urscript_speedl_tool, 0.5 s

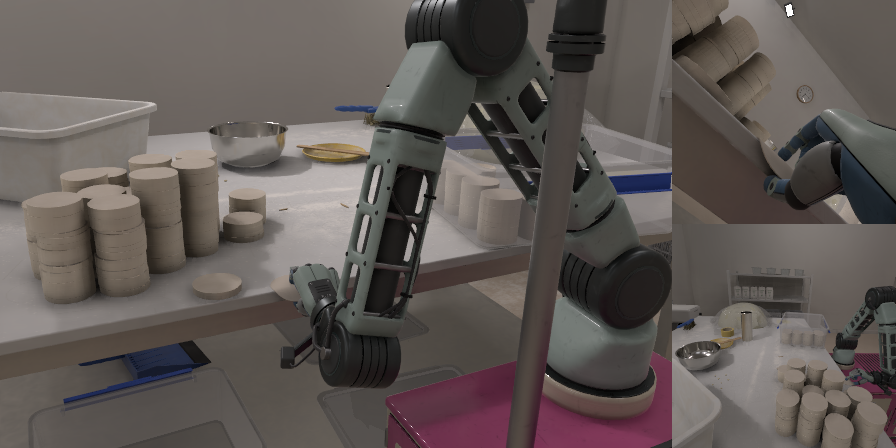R -55 430 851, -28 55 79, -23 -83 50, 9, tips 13 27 103, 13 61 105, 5 37 61, -8 34 54, -18 33 49. Camera 421, 0 35 94, 100 -1 0

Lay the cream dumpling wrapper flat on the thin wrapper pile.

speedl(in_tool([-0.002, 0.026, -0.013, 0.27, 0.00, -0.03]), a=5)
rq_move(234)
set_thumb([-0.003, -0.008, 0.002])
set_index([-0.002, 0.016, 0.003])
set_middle([0.000, 0.000, -0.002])
set_ring([0.000, 0.000, 0.000])
set_little([0.000, 0.000, 0.000])
